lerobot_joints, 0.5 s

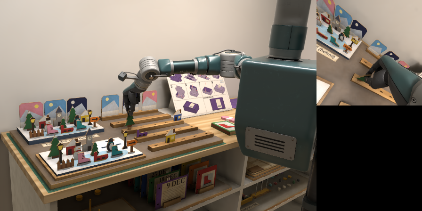R joints 89 47 -94 92 -127 73 -105, 652 -218 910, 0 0 -100, 92 -38 0, 0, tips 15 38 124, 17 52 125, 6 43 70, -10 40 62, -21 39 56. Torso joints 642. Base. Camera -88 752 1280, 51 -82 -27, -84 -54 6
{"j1.pos": 88.9, "j2.pos": 46.9, "j3.pos": -94.4, "j4.pos": 91.9, "j5.pos": -127.0, "j6.pos": 72.7, "j7.pos": -105.2, "grip.pos": 0, "thumb_x.pos": 15.0, "thumb_y.pos": 38.3, "thumb_z.pos": 124.2, "index_x.pos": 16.6, "index_y.pos": 52.3, "index_z.pos": 125.5, "middle_x.pos": 6.1, "middle_y.pos": 43.2, "middle_z.pos": 70.3, "ring_x.pos": -9.9, "ring_y.pos": 40.0, "ring_z.pos": 62.1, "little_x.pos": -20.8, "little_y.pos": 39.5, "little_z.pos": 55.9, "t1.pos": 641.7, "forward.pos": 0.0, "left.pos": 0.0, "turn_left.pos": 0.0}

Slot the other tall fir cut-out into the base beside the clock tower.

{"j1.pos": 91.0, "j2.pos": 38.8, "j3.pos": -93.0, "j4.pos": 95.3, "j5.pos": -126.0, "j6.pos": 82.2, "j7.pos": -96.8, "grip.pos": 0, "thumb_x.pos": 16.1, "thumb_y.pos": 49.4, "thumb_z.pos": 120.7, "index_x.pos": 18.4, "index_y.pos": 41.3, "index_z.pos": 121.6, "middle_x.pos": 6.1, "middle_y.pos": 43.3, "middle_z.pos": 65.4, "ring_x.pos": -9.9, "ring_y.pos": 41.0, "ring_z.pos": 57.7, "little_x.pos": -20.8, "little_y.pos": 40.0, "little_z.pos": 52.7, "t1.pos": 641.7, "forward.pos": 0.0, "left.pos": 0.0, "turn_left.pos": 0.0}
